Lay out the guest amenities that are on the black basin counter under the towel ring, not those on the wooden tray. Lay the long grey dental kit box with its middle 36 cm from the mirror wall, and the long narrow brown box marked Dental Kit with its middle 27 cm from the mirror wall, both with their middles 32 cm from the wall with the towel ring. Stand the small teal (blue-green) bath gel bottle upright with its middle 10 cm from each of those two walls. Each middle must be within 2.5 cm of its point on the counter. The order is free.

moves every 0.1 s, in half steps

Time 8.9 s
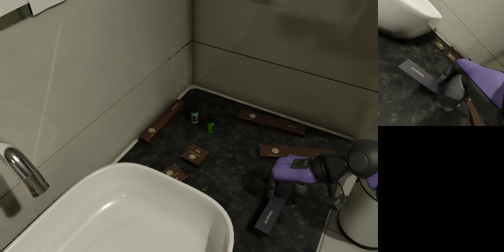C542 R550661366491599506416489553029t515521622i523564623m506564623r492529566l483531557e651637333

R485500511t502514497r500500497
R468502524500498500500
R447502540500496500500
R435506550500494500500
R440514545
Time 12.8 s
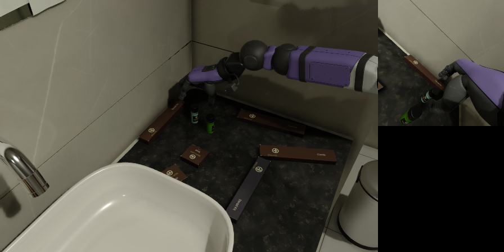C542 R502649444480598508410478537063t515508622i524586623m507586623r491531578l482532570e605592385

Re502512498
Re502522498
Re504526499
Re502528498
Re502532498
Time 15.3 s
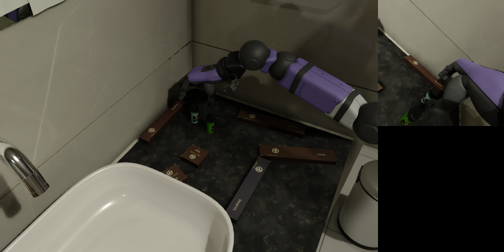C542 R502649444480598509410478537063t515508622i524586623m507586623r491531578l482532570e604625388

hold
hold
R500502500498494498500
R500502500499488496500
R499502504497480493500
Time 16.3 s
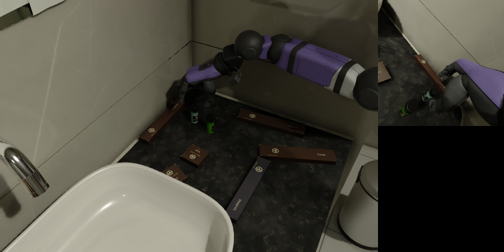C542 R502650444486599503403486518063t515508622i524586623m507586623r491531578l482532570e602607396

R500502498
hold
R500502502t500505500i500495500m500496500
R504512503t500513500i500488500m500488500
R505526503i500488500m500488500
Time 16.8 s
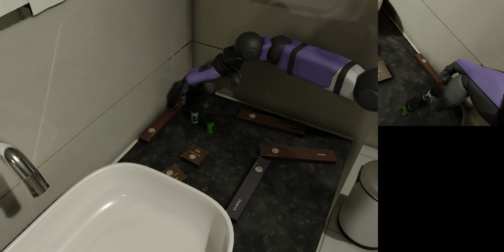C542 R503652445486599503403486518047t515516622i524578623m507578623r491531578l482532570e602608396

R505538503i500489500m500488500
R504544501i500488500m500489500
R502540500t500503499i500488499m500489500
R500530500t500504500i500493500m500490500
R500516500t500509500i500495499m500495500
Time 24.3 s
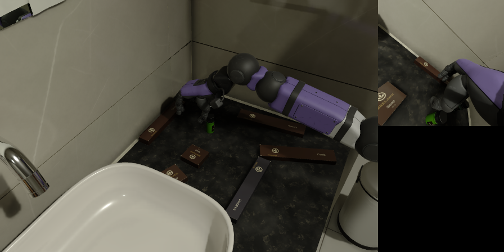C542 R498654429489599508414487549050t515515622i524580623m507580623r492531578l482532569e600625374

R482542447498500502500
R488530467
R495516487
hold
hold
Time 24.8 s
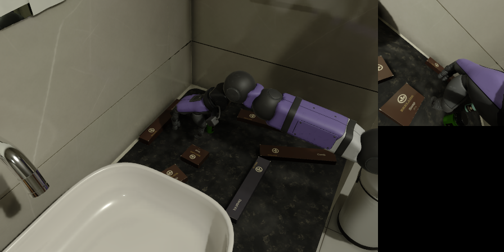C542 R496659423488599507414486550050t515515622i524580623m507580623r492532578l482532570e600628369

hold
hold
Rt515508501i500509499m500505501r500500501
Rt540527495i502530493m499518501r498507516l499501502
Rt551549480i502546482m499549491r493546539l492519526
Rt537564463i502546473m498554483r492584529l482557530
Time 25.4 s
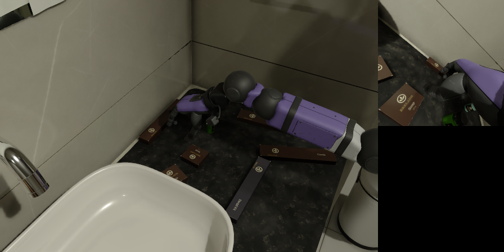C542 R496659423488599507414486550052t554538618i525609616m506602624r489542599l481536578e600628369

Rt502566455i501530477m498542479r494593500l477577510
Rt485544469l485566487
Rt488519486i500505494m500510491l495532484
Rt493505497m500506494r500509492l501509492
R500502502t496502500m500505495r499507493l501505494
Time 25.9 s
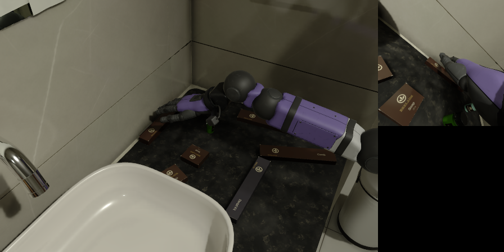C542 R496659423488599507414486550026t559602574i526640593m505646601r483635599l460616586e600628369

R495516503m500504496
R489534506m500502498r499504496l500503497
R484556507l500501499
R482564509502500502500
R489556506
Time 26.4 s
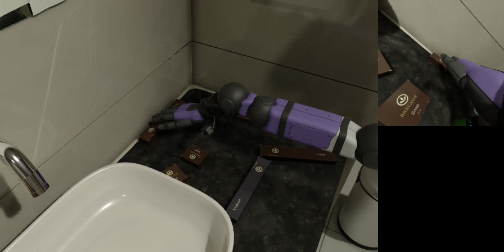C542 R493670425488599507414486550026t556604575i526640592m504650597r482642593l460620581e598625370

R498538502r500501499
R500518500500500500500
R500508500
hold
hold
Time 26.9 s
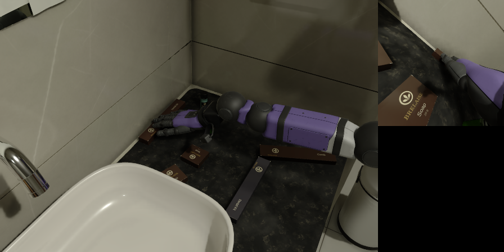C542 R492675425487599508414485549027t556604575i526640592m504651595r482642592l460620581e598625370

R507506493m500498503
R515506489497500495500i501500501m500497503
R520506482m500498503
R521504480497500495500
R526504475495500493500i500501499m500495505
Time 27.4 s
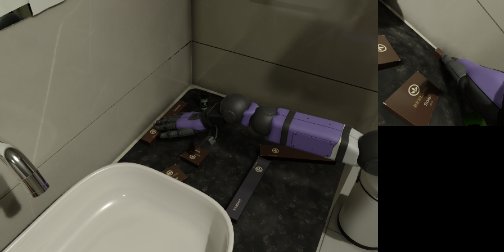C542 R495675422488599507414486550028t556604575i527641591m504653593r482643591l460620581e601630368

R528500473496498491500i500499500m500494507
R531500468496498491500
R534500462495500493500i500499501m500495506
R536500463496500491500
R536500464496500491500m501495506
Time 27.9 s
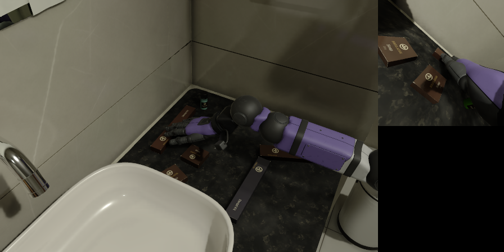C542 R503673414493600504414492550027t556604575i527640592m504652594r482643591l460620581e606638363

R528500473495500493500
R521500480495500493500m501494507
R511486488
R503472496
R488456518500494500500m501494507
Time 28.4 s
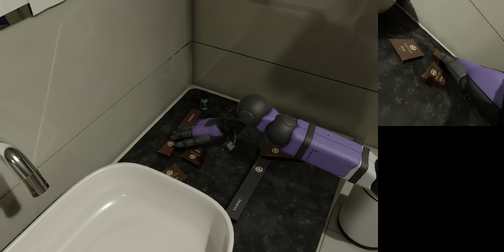C542 R508670410496600502414496550025t556604575i527640592m505647600r482643591l460620581e607641361

R473446541501490504500m500501500
R463454560503488507500m500504496
R460470563503486507500
R467482550501488506500
R479488534501492504500m500502498
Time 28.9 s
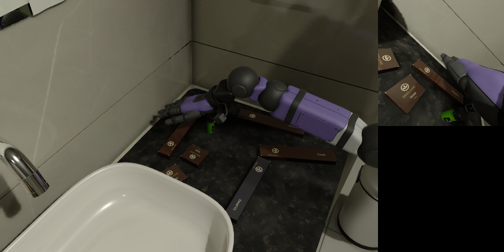C542 R499660424491600504409491540026t555604575i527640592m505649598r482643591l460620581e602627374

R491496516
hold
R500500500500500502500
hold
hold
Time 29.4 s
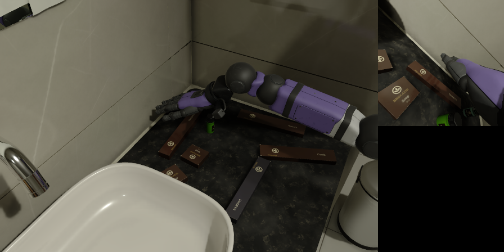C542 R498659426490599504408489539027t555604575i527640592m505651596r482643591l460620581e601624376

Rm500499501
Rt510492504i500495506m500497503r500499501
Rt522468520i499486515m500488512r501479518l500494507
Rt514439537i498477520m501472520r504434525l504466521
Rt481417543i497470520m501469519r507406502l515431512
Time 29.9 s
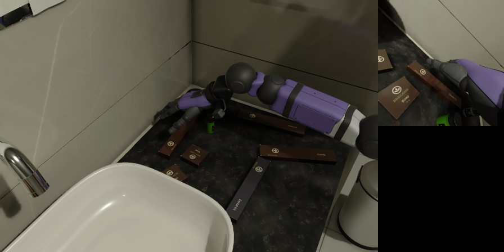C542 R498659426490599504408489539050t576561603i525622610m505631613r484599617l464600598e601624376

Rt444417529m501468514r508416473l519424486
Rt444445511i499487506l511447472
Rt466475500i500495502l509479476
Rt489489497r500495492l506497490
R498500502t496499498i500496502m500495500r500497492l503499495
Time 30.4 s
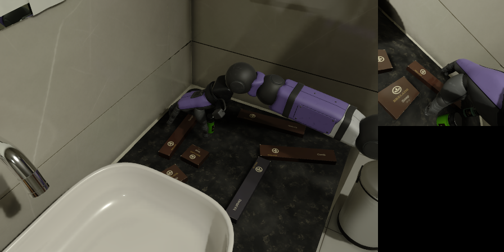C542 R497659426490599504408489539093t517493623i524604619m506605623r491532584l480533573e601624376

R493504505500502500500t498508498i500489503m500487500l502500497
R488506508500504500500
R483512513500506500500t499510500i500490503m500488500
R478516516500508500500t500512500i500491502m500488500
R483522511500508500500t500511500i500484501m500488500
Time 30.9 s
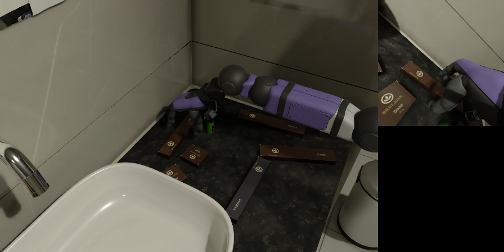C542 R493662429490599504410490543064t515508622i524588623m506586623r491531579l482532571e597619376

R493528507t500508500i500488500m500488500
R500526502t500506500i500492500m500488500
R500516502t500505500i500492500m500488500
Rt500506500i500488500m500489500
Rt500507500i500492500m500494500
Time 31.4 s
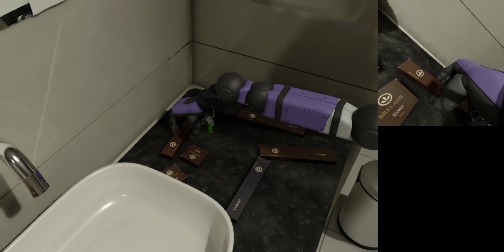C542 R493667430490599504411489544036t515518622i524569623m506568623r491531579l482532571e596617376

R500500500t500508500i500494500m500496500
Rt500504500
Rt500500499i500495499m500495499r500500498l501500499
Rt500505498i499493499m500493498r500499496l501499497
Rt501510497i499493498m500492497r500499496l502499496
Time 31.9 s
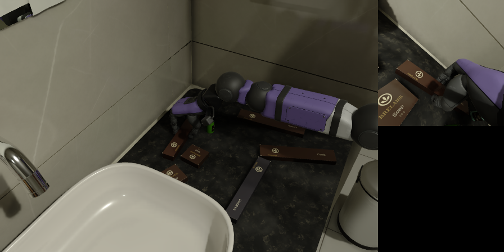C542 R493667430490599504411489544030t515519622i524564623m506565623r491531577l482532569e596617376

Rt501512497i499495499m500494498r500499496l502499496
Rt501514497i499493499m500492498r500499496l502500496
R500498500r500499496l501499496
R500486500r500499496l501499496
R500472500t501513497r500499496l501499496
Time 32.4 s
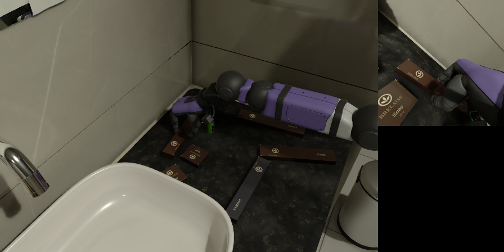C542 R493665429490599504411489544029t515520622i523563623m506564623r492529571l484530562e596617376

R503456495r500499496l501500497
R506448489r500499496l500500497
R509458486i500495499r500499496
R507472487
R506486491r500500497l500501499
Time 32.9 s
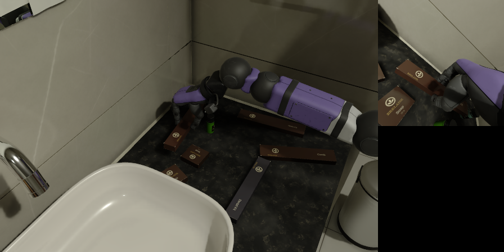C542 R495654427490599505411489544029t515519622i524563623m506564623r492528567l483530558e598621375

hold
hold
Rr500501497
R500496500
R501484496
R506472489500502500500
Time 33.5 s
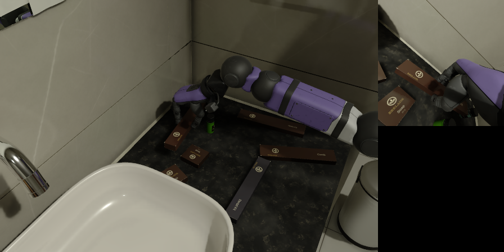C542 R495653426490599504411489544029t515519622i524563623m506564623r492529564l483531557e598621375

R519466469502504500500
R533468448500506498500
R539484439500506498500
R536498442
R536508444500504498500
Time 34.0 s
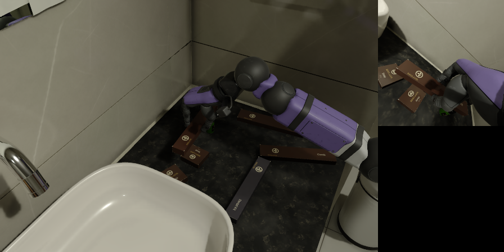C542 R503647413490599505413489548029t515519622i524563623m507564623r492529564l483531556e601633364

R538518444500506498500
R539530439500506498500
R543548439500506498500
R539560441500506498500
R532564452500506498500
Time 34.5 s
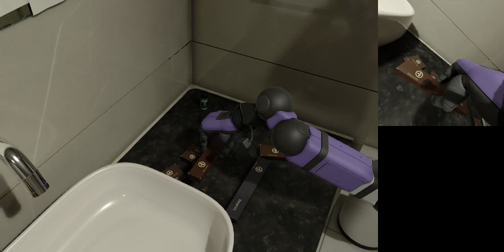C542 R514656397490599505415489552029t515519622i524563623m507564623r492529564l483531556e606643350

R521558468500504498500
R511544486500502498500
R503530496
R500518500
R500506500
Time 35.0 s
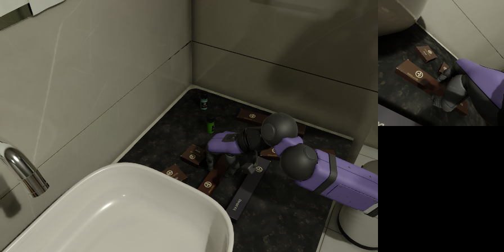C542 R516667393491599506416490554029t515519622i524563623m507564623r492529564l483531556e612648346

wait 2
Rt502513498
Rt501506499i500498500m500497499r500500499
R500498500t500499500i500501500m500501500r500500499l501500500
Rt500499500i500502500m500502500r499500500l499500500
R500496500t500498500i500503500m500503500r499500500l499500500
R500482502t500497500i500505501m500504500r500500499l500500501
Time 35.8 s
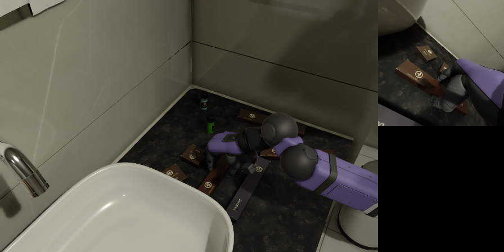C542 R517667393491599506416490554033t515517622i524565623m507566623r492529564l482531556e612648346

R500462502502500502500t500493500i500513500m500513500r500500503l501500504
R504438509506500509500t500486500i499515500m500519500r500501506l501499507
R513422515511500515500t500491499i499515499m500516499l500500506
R518416522514500519500t500498500i500510499l500501508
R516420522514500521500t500503500r500501503l500501506
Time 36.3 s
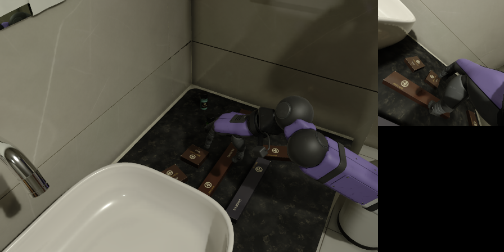C542 R518649396481597513418477553064t515506622i524584623m507586623r492530571l482531563e609646347

R515440517511500517500t500503500r500501503l500501505
R510458512508500512500r500501503
R505480507505500507500r500501503l500501502
R502496502l500501502
Rr499500502l500501502
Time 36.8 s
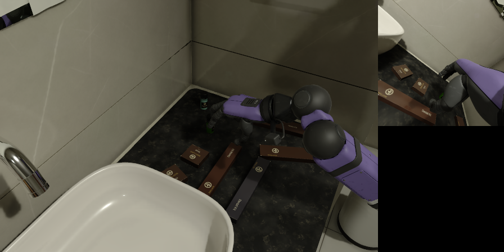C542 R521640399471594519421466551063t515509622i524586623m507587623r492531576l482532568e612648347

hold
Rr500500501
R500500500l501500501
hold
hold
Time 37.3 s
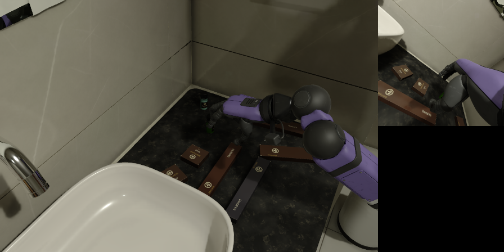C542 R520640399471594519421466551063t515509622i524586623m507587623r492531578l482532570e612648347

Rl500500501
hold
hold
hold
hold
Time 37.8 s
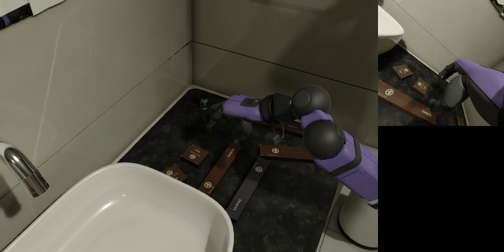C542 R520640399471594519421466551063t515509622i524586623m507587623r492531578l482532570e612648347

done
